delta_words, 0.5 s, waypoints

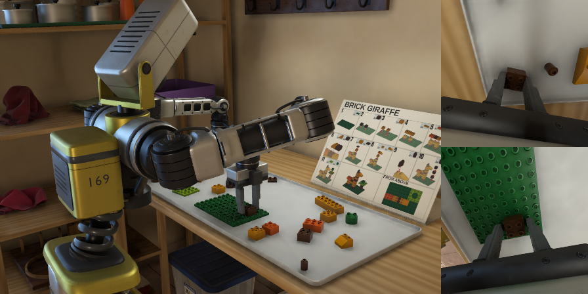R 63 517 1211, 1 100 0, 81 -1 59, 42. L -15 524 1694, 0 100 0, -95 0 -32, 30. Base. Camera 549, -1 27 96, 100 3 0

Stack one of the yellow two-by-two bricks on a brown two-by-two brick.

R right 54 up 37 near 10 tipaway 0 L right 7 up 26 near 67 tipaway 0 close 29 B500500500
